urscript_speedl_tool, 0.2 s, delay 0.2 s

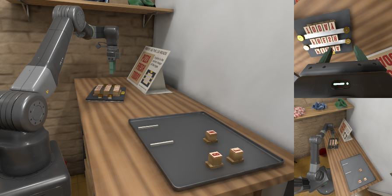R -199 236 1244, 1 100 1, 3 -1 100, 70. Base. Camera 365, 1 31 95, 100 -5 0

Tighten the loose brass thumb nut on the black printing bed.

speedl(in_tool([0.014, -0.067, -0.053, 0.00, 0.00, 0.00]), a=5)
rq_move(93)
set_base([0.000, 0.000, 0.00])
